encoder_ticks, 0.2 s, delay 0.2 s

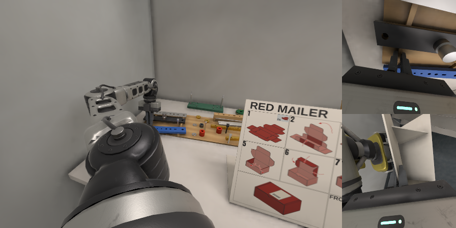R joints 130 50 -116 126 -31 74 -25, 242 -110 174, -47 35 -81, 87 0 -50, 3. L joints 100 111 -101 64 -90 100 12, 122 692 21, -11 -19 -98, 86 -51 0, 9. Torso joints 325. Base. Head 74 29. Camera 67 88 405, 25 84 -48, 96 -28 0
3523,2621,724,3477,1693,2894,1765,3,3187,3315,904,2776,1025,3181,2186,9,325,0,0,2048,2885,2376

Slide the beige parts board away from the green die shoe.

3524,2622,725,3476,1698,2898,1765,0,3167,3383,928,2867,1030,3190,2247,0,325,0,0,2048,2885,2376
